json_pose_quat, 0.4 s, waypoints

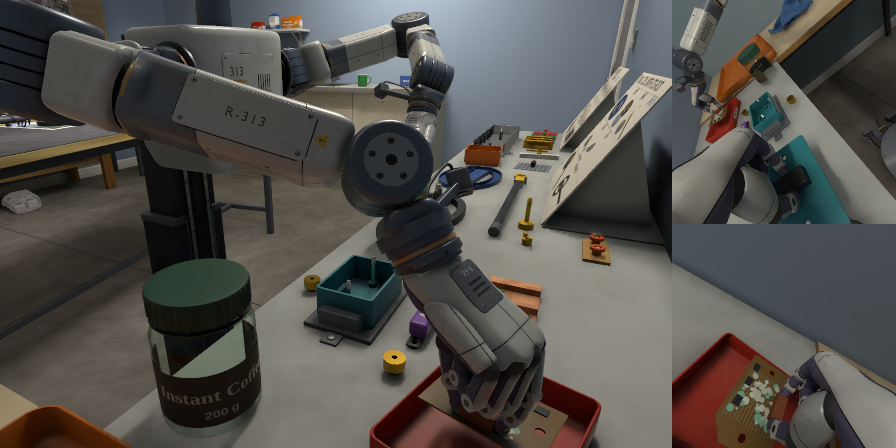R 679 -405 70, 0 0 -100, 96 -27 0, 14, tips 15 26 124, 15 66 125, 6 45 62, -10 43 56, -22 41 51. L 429 79 123, 0 0 -100, 0 100 0, 9, tips 15 -30 124, 15 -63 125, 7 -45 62, -11 -43 56, -22 -41 51. Camera 708 -724 354, -44 82 -35, 88 47 -1
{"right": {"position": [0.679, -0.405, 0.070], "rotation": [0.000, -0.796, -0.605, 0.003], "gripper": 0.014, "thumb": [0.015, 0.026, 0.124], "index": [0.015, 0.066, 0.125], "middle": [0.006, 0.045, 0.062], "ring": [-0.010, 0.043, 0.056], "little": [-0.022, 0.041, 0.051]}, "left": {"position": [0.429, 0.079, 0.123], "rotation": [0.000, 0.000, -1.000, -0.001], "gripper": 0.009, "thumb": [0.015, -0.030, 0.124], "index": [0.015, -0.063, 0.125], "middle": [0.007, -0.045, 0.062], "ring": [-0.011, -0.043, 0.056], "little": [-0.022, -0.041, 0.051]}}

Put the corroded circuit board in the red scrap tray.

{"right": {"position": [0.679, -0.403, 0.031], "rotation": [0.001, -0.796, -0.605, 0.004], "gripper": 0.000, "thumb": [0.018, 0.056, 0.113], "index": [0.021, 0.036, 0.113], "little": [-0.021, 0.041, 0.051]}, "left": {"position": [0.429, 0.079, 0.124], "gripper": 0.000, "thumb": [0.016, -0.041, 0.121], "index": [0.018, -0.051, 0.122], "ring": [-0.010, -0.043, 0.056]}}
